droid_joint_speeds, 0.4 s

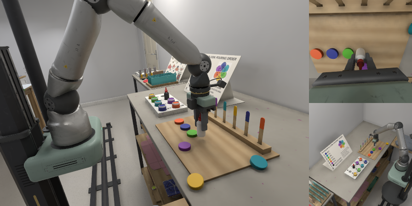R joints 40 33 26 106 -19 45 -8, 511 -170 72, 0 0 -100, 7 -100 0, 30. Torso joints 492. Base. Camera 208 -686 383, 24 91 -33, 95 -29 -11

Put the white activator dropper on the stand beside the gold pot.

[-0.32, -0.19, 0.15, 0.09, 0.04, 0.10, 0.44, 0.78, 0.000, 0.000, 0.000, 0.000]
